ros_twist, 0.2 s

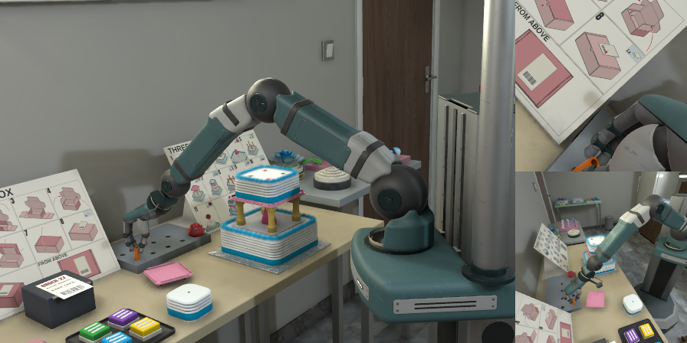R 676 -366 822, 12 -7 -99, 84 -52 14, 7, tips 15 34 125, 24 57 126, 7 56 126. Base. Camera 332 1171 1413, 1 -97 -25, -100 1 -5

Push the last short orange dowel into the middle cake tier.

twist: {linear: {x: 0.000, y: 0.000, z: 0.000}, angular: {x: 0.00, y: 0.00, z: 0.00}}
gripper: {position: 0.000}
thumb: {thumb_x: 0.006, thumb_y: 0.015, thumb_z: -0.006}
index: {index_x: -0.001, index_y: 0.008, index_z: -0.003}
middle: {middle_x: -0.004, middle_y: -0.002, middle_z: -0.005}
cmd_vel: {linear: {x: 0.000, y: 0.000}, angular: {z: 0.00}}
